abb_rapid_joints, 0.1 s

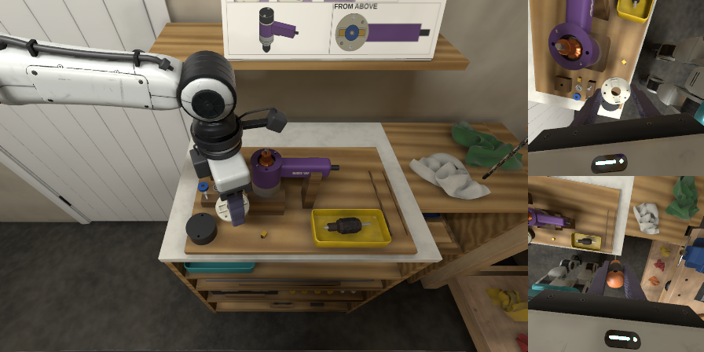R joints 127 64 -96 96 110 -115 -145, 403 -373 391, 0 0 -100, 0 -100 0, 33. L joints 98 25 -102 108 94 -80 15, 398 64 148, 1 0 -100, -93 -38 -1, 67. Torso joints 400. Base. Head 0 52. Camera 145 0 562, 62 0 -79, 0 -100 0
T_ROB_R: MoveAbsJ [127.2,64.3,-96.1,95.7,109.8,-115.4,-144.9], vmax, fine, tool0;
T_ROB_R: g_MoveTo 32.5;
T_ROB_L: MoveAbsJ [97.6,25.0,-101.7,108.5,93.5,-79.7,14.6], vmax, fine, tool0;
T_ROB_L: g_MoveTo 66.8;
Set_torso [399.7];
Set_base [0.0,0.0,0.0];
Set_head [0.1,52.0];

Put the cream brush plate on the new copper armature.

T_ROB_R: MoveAbsJ [127.3,64.3,-96.1,95.6,109.8,-115.4,-144.9], vmax, fine, tool0;
T_ROB_R: g_MoveTo 0.1;
T_ROB_L: MoveAbsJ [101.7,23.8,-97.8,105.2,99.5,-84.2,7.5], vmax, fine, tool0;
T_ROB_L: g_MoveTo 57.0;
Set_base [0.0,0.1,0.0];
Set_head [0.1,51.9];
